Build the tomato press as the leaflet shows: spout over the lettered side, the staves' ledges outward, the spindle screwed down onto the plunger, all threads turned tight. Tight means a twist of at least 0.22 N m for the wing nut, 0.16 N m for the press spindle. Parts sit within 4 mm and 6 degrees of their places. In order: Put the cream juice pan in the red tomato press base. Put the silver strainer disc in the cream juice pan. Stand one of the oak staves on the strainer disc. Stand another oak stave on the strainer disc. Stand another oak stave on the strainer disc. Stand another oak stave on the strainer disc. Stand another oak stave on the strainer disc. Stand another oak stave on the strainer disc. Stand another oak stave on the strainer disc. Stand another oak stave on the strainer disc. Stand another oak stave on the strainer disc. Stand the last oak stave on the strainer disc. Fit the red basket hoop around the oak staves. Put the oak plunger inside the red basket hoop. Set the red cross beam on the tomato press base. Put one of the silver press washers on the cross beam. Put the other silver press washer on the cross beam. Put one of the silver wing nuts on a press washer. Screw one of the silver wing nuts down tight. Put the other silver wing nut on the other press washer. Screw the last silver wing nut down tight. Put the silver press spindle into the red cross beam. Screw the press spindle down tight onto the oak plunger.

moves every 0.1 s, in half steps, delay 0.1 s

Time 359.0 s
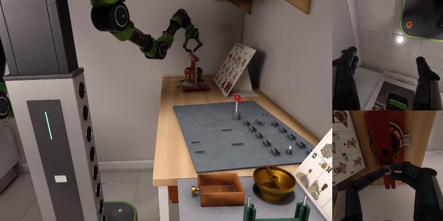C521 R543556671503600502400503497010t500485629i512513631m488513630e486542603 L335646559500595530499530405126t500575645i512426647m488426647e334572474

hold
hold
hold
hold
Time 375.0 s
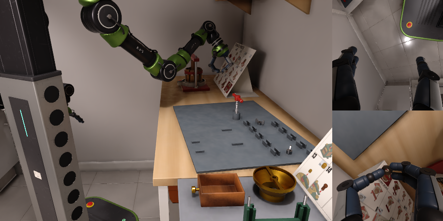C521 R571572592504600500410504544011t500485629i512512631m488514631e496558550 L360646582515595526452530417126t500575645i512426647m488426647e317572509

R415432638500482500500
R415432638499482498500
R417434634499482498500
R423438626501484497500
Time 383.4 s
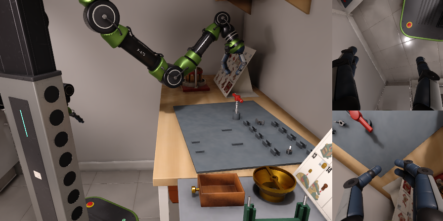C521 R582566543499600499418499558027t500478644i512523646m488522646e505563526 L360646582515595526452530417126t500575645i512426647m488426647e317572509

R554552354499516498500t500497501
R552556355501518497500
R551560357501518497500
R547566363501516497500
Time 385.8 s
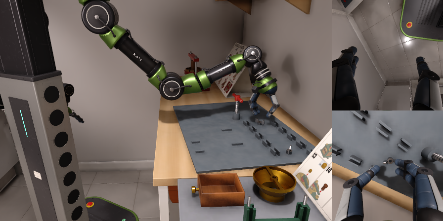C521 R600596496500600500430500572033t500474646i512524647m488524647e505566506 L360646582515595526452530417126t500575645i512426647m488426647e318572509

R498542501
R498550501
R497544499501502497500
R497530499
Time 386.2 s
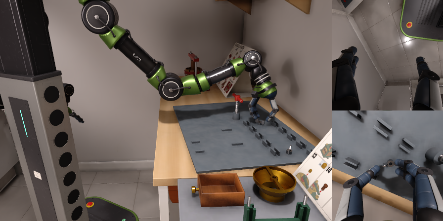C521 R600604496500600500431500572033t500474646i512524647m488524647e504568506 L360646582515595526452530417126t500575645i512426647m488426647e318572509

R497514499
R497504499500500500500
hold
hold
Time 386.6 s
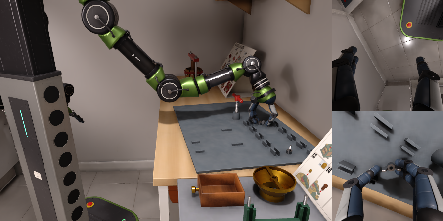C521 R600606496500600500431500573033t500474646i512524647m488524647e503568506 L360646582515595526452530417126t500575645i512426647m488426647e318572509

Rt500505500i500496500m500495500
Ri500495500
Rt500505500i500495500m500494500
Rt500506500i500495500m500494500
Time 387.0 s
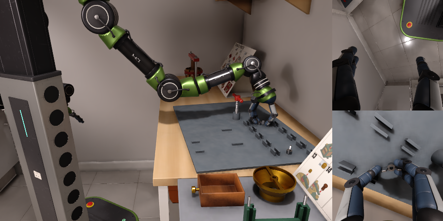C521 R600606496500600500431500573025t500478646i512520647m488520647e503568505 L360646582515595526452530417126t500575645i512426647m488426647e318572509

Ri500495500m500494500
Rt500501500i500495500m500494500
Rt500503499i500498499m500497499
Rt500508497i500496498m500495498
R498502501t500513495i500493497m500493497
hold
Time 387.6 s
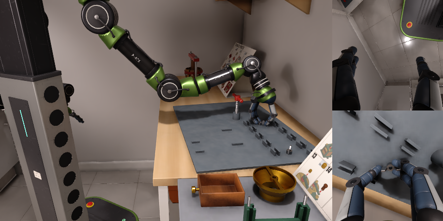C521 R600606496500600500431500573020t500479646i512518647m488517647e503568505 L360646582515595526452530417126t500575645i512426647m488426647e317572509

Ri500492497m500492497
R498492501
R497480503500498500500
R493456514500494500500
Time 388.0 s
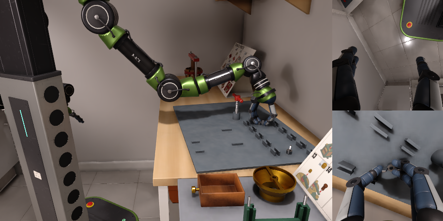C521 R600606496500600500431500573018t500482645i512518646m488516646e503568506 L360646582515595526452530417126t500575645i512426647m488426647e317572509

R489430531499488498500
R480406552500480500500
R476388571500472500500
R470378584500466500500
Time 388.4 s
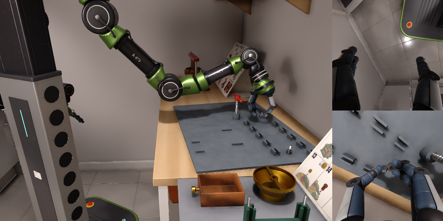C521 R598597501500600500427500568018t500482645i512518646m488516646e503568507 L360646582515595526452530417126t500575645i512426647m488426647e318572509

R468374589500462500500
R467374592501462502500
R467372592501462502500
R466370595501462502500
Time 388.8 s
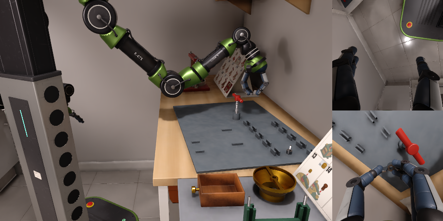C521 R594576516501600500414501552018t500482645i512518646m488516646e506565513 L360646582515595526452530417126t500575645i512426647m488426647e318572509

R465372593500462500500
R466378590500462500500
R469388580501466502500
R474410563501472502500
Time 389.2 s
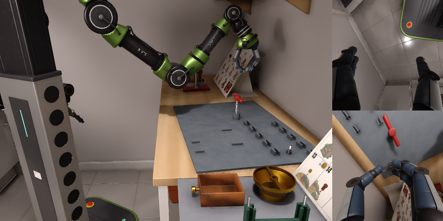C521 R588552534501600500404501528018t500482645i512518646m488516646e512556524 L360646582515595526452530417126t500575645i512426647m488426647e318572509

R481434543501482502500
R489464524500490500500
R493482509
hold
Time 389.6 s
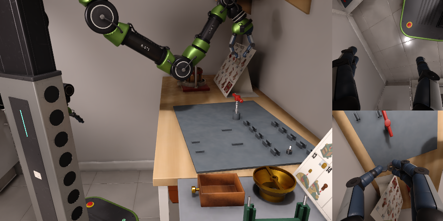C521 R585542541500600500402500518018t500482645i512518646m488516646e515551527 L360646582515595526452530417126t500575645i512426647m488426647e317572509

hold
hold
B500499503
B499497513
B498494528
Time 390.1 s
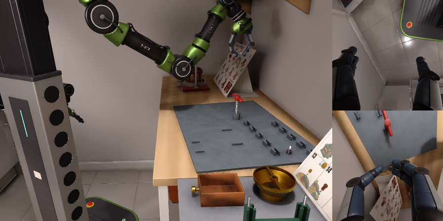C521 R585541542500600500401500517018t500482645i512518646m488516646e515551529 L360646582514595526453530417126t500575645i512426647m488426647e318572507

B498491542
B498488554
B497486564
B497484571
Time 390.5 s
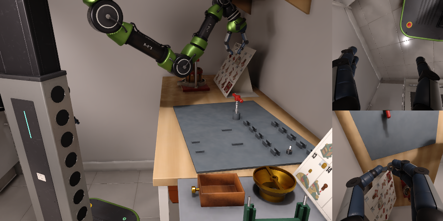C521 R582541566500600500400500504018t500482645i512518646m488516646e515551545 L354646575511595528464530411126t500575645i512426647m488426647e323572494

B497483574
B497483575
B497485572
Rt500509497i500491497 B497486566
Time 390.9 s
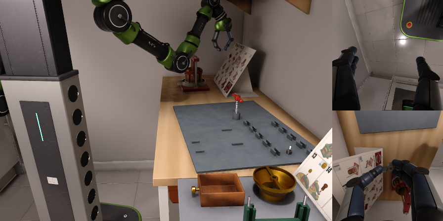C521 R572541603500600500402500482018t500482645i512518646m488516646e510551568 L347646563505595529484530406126t500575645i512426647m488426647e334572477

B498488557
B498490545
B499493531
B499496517
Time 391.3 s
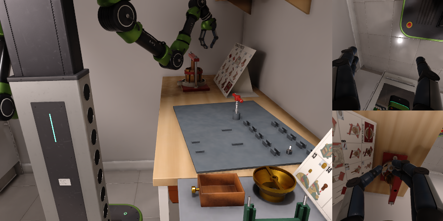C521 R561541626500600500405500468018t500482645i512518646m488516646e506551580 L344646554500595530498530405126t500575645i512426647m488426647e342572469

hold
hold
R496496500 B500500500
R494500516
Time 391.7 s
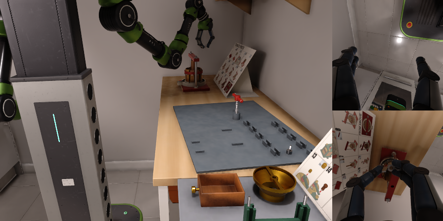C521 R558541631500600500406500465018t500482645i512518646m488516646e504551583 L343646552499595530501530405126t500575645i512426647m488426647e344572467

R489502537500498500500
R479506574500494500500
R471510606500492500500
R461512634499492503500
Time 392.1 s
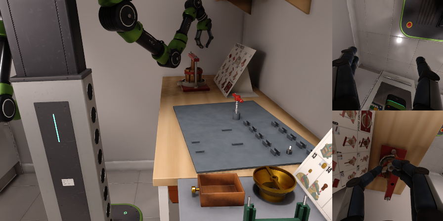C521 R557542637500600500407500464018t500482645i512518646m488516646e503550586 L343646552499595530501530405126t500575645i512426647m488426647e344572467

R457514646499492503500
R457514650501490502500
R458516648500490500500
R460514638502490499500
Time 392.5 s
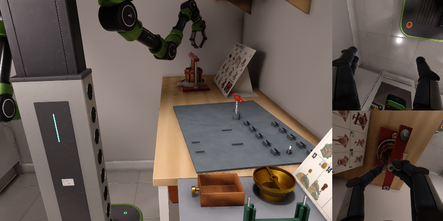C521 R549545665498600498409497459018t500482645i512518646m488516646e497537599 L343646552499595530501530405126t500575645i512426647m488426647e344572467

R461512625503492501500
R466510605503494501500
R472508588503494501500
R480504560
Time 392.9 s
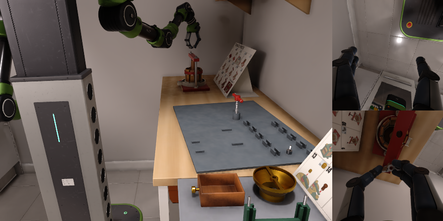C521 R544548684497600497411496455018t500482645i512518646m488516646e494525606 L343646552499595530501530405126t500575645i512426647m488426647e344572467

R486502538
R492498518
hold
R497496499
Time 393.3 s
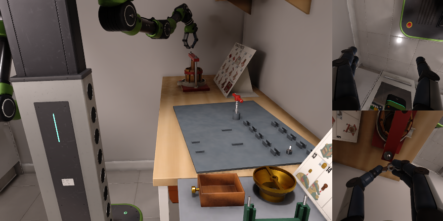C521 R541549693497600498412496453018t500482645i512518646m488516646e492515610 L343646552499595530501530405126t500575645i512426647m488426647e344572467

hold
hold
hold
hold
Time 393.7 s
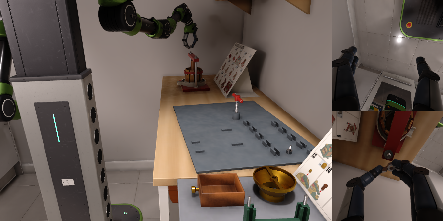C521 R541549693497600498412497453018t500482645i512518646m488516646e492515610 L343646552499595530501530405126t500575645i512426647m488426647e344572467

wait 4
R500500496
R502504490
R508508484498498501500
R510512478
R511516480
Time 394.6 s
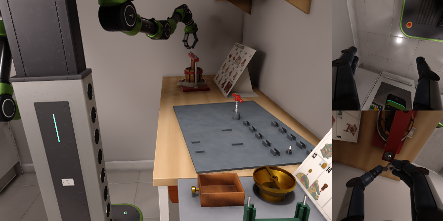C521 R542550692497600498412497453018t500482645i512518646m488516646e493516609 L343646552499595530501530405126t500575645i512426647m488426647e344572467

R508518482
R504516488
R501516493
R498512496
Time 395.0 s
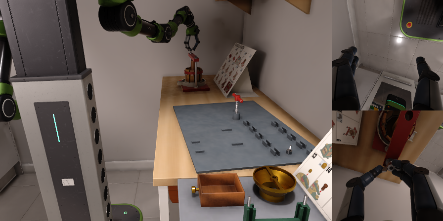C521 R544553689497600497412496453018t500482645i512518646m488516646e493521607 L343646552499595530501530405126t500575645i512426647m488426647e344572467

R498506496
R498502496
hold
hold
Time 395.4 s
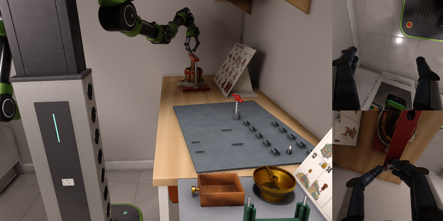C521 R544555689497600497412496452020t500480645i512518647m488517647e493522607 L343646552499595530501530405126t500575645i512426647m488426647e344572467

Rt500504499i500495499m500496499
Rt500499500i500499500m500499500
Rt500498500i500502500m500502500
Rt500497500i500503500m500503500
Rt500497500i500504500m500504500
Rt500492500i500508500m500510500
Rt500492500i500508500m500512500
Rm500509500
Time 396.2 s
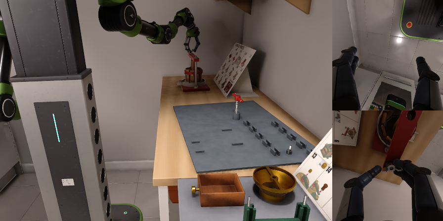C521 R544555689497600497412496453032t500475645i512524647m488523647e494522607 L343646552499595530501530405126t500575645i512426647m488426647e344572467

Rm500504500
hold
Rm500499500
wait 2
R497478497
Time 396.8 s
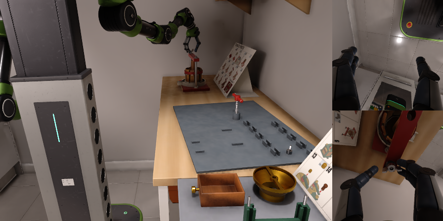C521 R544555689497600497412496453041t500470645i512529647m488529647e494522607 L343646552499595530501530405126t500575645i512426647m488426647e344572467

R497462497
R497462499
R496476495
R485488480501500497500
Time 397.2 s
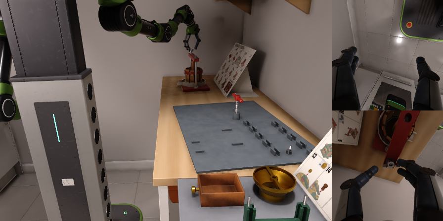C521 R544550689497600498412496452041t500470645i512529647m488529647e494519608 L343646552499595530501530405126t500575645i512426647m488426647e344572467

R474490463503500497500
R467488451505500496500
R465486447503500497500
R473490461501500497500
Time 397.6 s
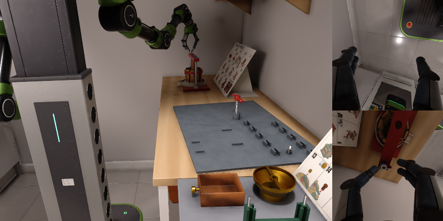C521 R540549684499600500412499452041t500470645i512529647m488529647e492529606 L343646552499595530501530405126t500575645i512426647m488426647e344572467

R484498478
R494516492
R498532496
R499530498
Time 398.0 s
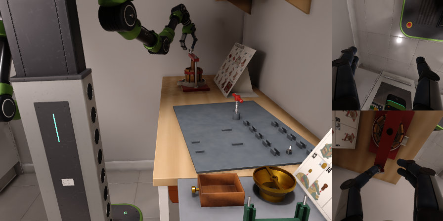C521 R538550680500600500412500452041t500470645i512529647m488529647e490535604 L343646552499595530501530405126t500575645i512426647m488426647e344572467

R495518498
R477504497
R456498499
R450496516
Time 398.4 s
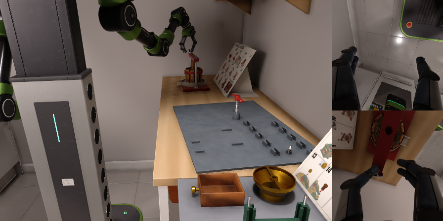C521 R535553680500600500412500452041t500470645i512529647m488529647e488539603 L343646552499595530501530405126t500575645i512426647m488426647e344572467

R460498539
R487498553
R513498553t500500501
R540500533
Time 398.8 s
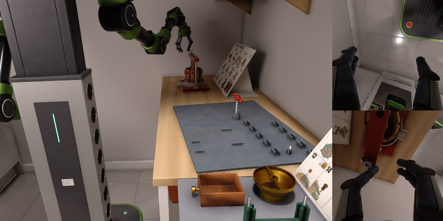C521 R531553687500600499412500453039t500472645i512529647m488529647e486532606 L343646552499595530501530405126t500575645i512426647m488426647e344572467

R555500507502500499500t500497501
R550500475t500496501
R534498451
R503498440t500496501
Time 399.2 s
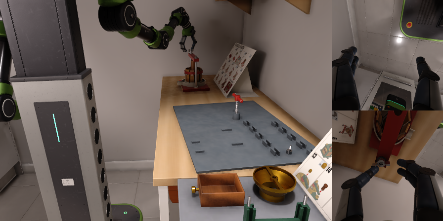C521 R539553688500600500412500452041t500471646i512529647m488529647e490529607 L343646552499595530501530405126t500575645i512426647m488426647e344572467

R475498445t500498500
R450498469
R440498497
R449498528t500504499
